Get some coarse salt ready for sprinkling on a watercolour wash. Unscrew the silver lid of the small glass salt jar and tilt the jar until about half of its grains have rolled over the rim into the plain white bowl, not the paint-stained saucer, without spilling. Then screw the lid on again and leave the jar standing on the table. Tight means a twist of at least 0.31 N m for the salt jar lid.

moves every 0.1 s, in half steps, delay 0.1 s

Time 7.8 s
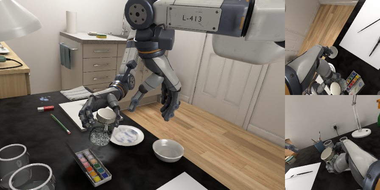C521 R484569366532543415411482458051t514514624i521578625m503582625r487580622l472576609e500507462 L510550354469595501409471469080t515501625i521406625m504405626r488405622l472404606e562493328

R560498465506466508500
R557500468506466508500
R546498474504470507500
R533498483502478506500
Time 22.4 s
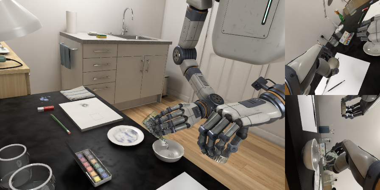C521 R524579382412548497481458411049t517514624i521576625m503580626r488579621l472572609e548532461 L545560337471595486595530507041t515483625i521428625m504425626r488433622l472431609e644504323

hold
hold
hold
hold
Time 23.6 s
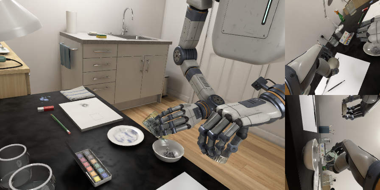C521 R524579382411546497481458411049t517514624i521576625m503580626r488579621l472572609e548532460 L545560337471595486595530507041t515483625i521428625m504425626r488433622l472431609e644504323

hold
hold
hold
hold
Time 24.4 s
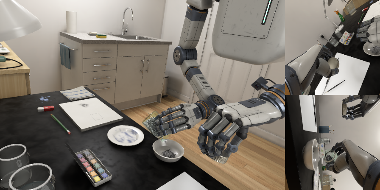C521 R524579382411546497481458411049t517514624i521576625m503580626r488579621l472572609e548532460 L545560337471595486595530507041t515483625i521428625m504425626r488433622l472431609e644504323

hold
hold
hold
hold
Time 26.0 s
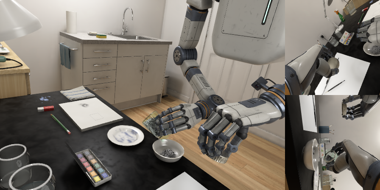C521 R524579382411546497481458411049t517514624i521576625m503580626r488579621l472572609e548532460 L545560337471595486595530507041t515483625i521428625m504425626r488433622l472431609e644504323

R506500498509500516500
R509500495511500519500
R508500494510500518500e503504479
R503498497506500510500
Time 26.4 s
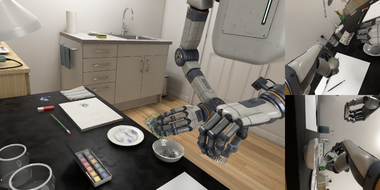C521 R525579382407538499485462409049t517514624i521576625m503580626r488579621l472572609e550533458 L545560337471595486595530507041t515483625i521428625m504425626r488433622l472431609e644504323

hold
R498500501499500496500
R497500503494500490500
R497500503492500488500
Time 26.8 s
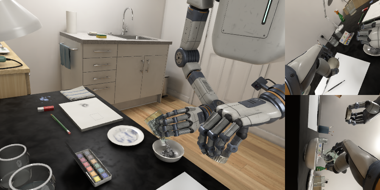C521 R525579381406534500487464408049t517514624i521576625m503580626r488579621l472572609e550533456 L545560337471595486595530507041t515483625i521428625m504425626r488433622l472431609e644504323

R497500503494500490500
R498498501496500493500
hold
hold
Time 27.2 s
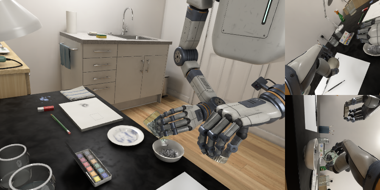C521 R525579382409542498484461410049t517514624i521576625m503580626r488579621l472572609e549532459 L545560337471595486595530507041t515483625i521428625m504425626r488433622l472431609e644504323

hold
hold
R498496501492500497500 L500500500501496502500
R498492501484502493500 L500498500503492500500
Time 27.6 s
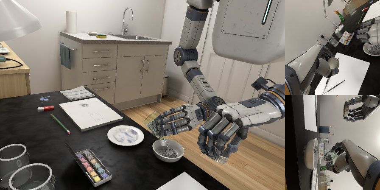C521 R525579382409542498483460410049t517514624i521576625m503580626r488579621l472572609e548532459 L545560337471595485595530507041t515483625i521428625m504425626r488433622l472431609e645505324

R498488501475504490500 L500496500506488500500
R500486500470504486500 L498494501506486500500e498508504
R498484501469504485500 L497494503507486502500
R498484501469504485500 L496492501507484502500
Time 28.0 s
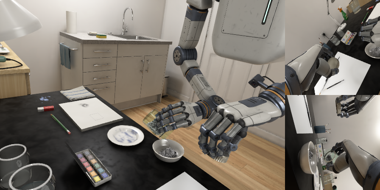C521 R524577382412548493478447418049t517514624i521576625m503580626r488579621l472572609e548532460 L545560337472595486594530515041t515483625i521428625m504425626r488433622l472431609e645506325

R497486500469504485500 L496492501506484500500
R495486497469504485500 L493490504506484500500
R492488494470504486500 L490490503506484500500
R488488489470504486500 L488490505507484502500
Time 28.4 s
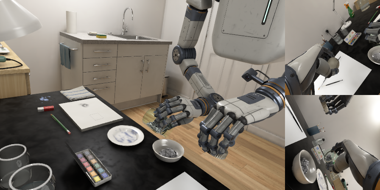C521 R523574381419555482467431436049t517514624i521576625m503580626r488579621l472572609e547532461 L544557338472595488591530529041t515483625i521428625m504425626r488433622l472431609e643510328

R486488486469504485500e487502490 L487490506507486502500
R483488486469506485500 L485490507506486500500
R480490483467506486500 L482490507506484500500
R479490481470504486500 L481490508506484500500
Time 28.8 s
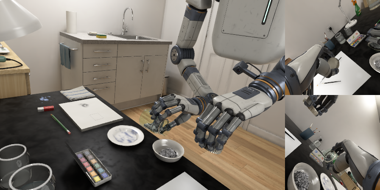C521 R521572378423558473458423452049t517514624i521576625m503580626r488579621l472572609e545532460 L541556339473596489587529540041t515483625i521428625m504425626r488433622l472431609e641514331

R478490480470504486500 L479488510507486502500
R476492478469504485500 L476488512507486502500
R476492475469504485500 L473488512506484500500t503461487m502514495r500505498
R476492475469504485500 L472490513506484500500
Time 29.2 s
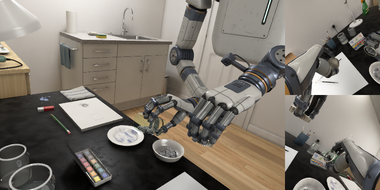C521 R516570373428558462448419473049t516514624i521576625m503580626r488579621l472572609e544533457 L537553341473596491582528551041t515483625i521428625m504425626r488433622l472431609e635521335

R476494478469504485500 L470490515507484502500
R475494477469504485500 L468490514507484502500e451526523
R475494477469504485500 L466492516506486500500
R476494478470504486500 L466492516506486500500
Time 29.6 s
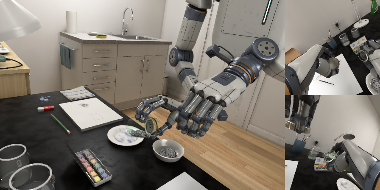C521 R510568367434555449438422497049t516514624i520576625m503580626r488579621l472572609e542534451 L529551345473596493574525563041t516483625i521428625m505426626r487434621l472431609e623529343

R479496478470504486500e491504474 L462492517507484502500
R479496478469506485500 L459494517507484502500
R480496480469506485500 L459498517507484499500
R483498483469504485500 L457498518506484500500
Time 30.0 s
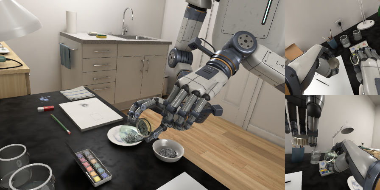C521 R506568362437549440431429515049t516514624i520576625m503580626r488579621l472572609e541534447 L522550348473596495567523571041t516483625i521428625m505426626r487434621l472431609e614532348

R484500487470504486500 L457500521507486502500
R485498489470504486500 L456502519507486502500
R489498491469504485500 L456504519506486500500
R494500492469504485500 L457504518506488500500
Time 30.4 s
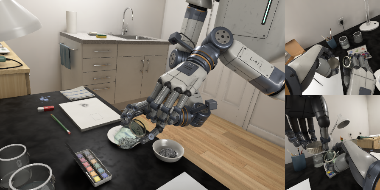C521 R502567358440539430424445535049t516514624i520576625m503580626r488579621l472572609e542535442 L511550352473596497557518580041t516483625i521428625m505426626r487434621l472431609e599534358

R495502497475504490500 L466504513504490502500
R497500500484502493500 L475504508504492502500
R500500500490502495500 L487504506501496502500
hold
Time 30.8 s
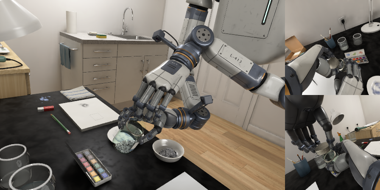C521 R501567358441532426421457545049t516514624i520576625m503580626r488579621l472572609e543535440 L505551355473596498551516584041t516483625i521428625m505426626r487434621l472431609e593533362

R502500499500500500500
hold
R500498500
hold
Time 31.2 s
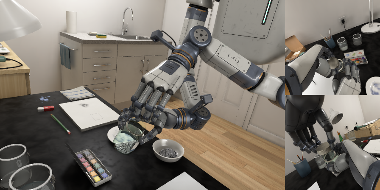C521 R502567357441531426421458545049t516514624i520576625m503580626r488579621l472572609e543535440 L505551355472596498551517584041t516483625i521428625m505426626r487434621l472431609e594533362

hold
hold
Lt501461487m500514496r501503499
hold
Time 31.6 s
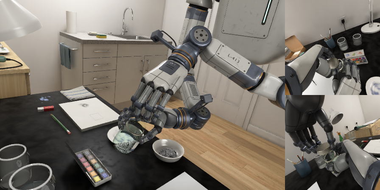C521 R502567357441531426421458545049t516514624i520576625m503580626r488579621l472572609e543535440 L505551355472596498551517584041t516483625i521428625m505426626r487434621l472431609e594533362

hold
L493510501
L487520500
L487520500e493498495
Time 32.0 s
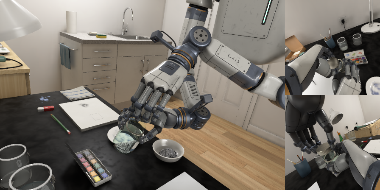C521 R502567358441531426421458545049t516514624i520576625m503580626r488579621l472572609e543535440 L504552355472596498551517584041t516483624i521428625m505425626r487433621l472431609e593533362

L492516499
L499510496
R500500500497500500500 L503506492
R502502499490496495500 L503504495
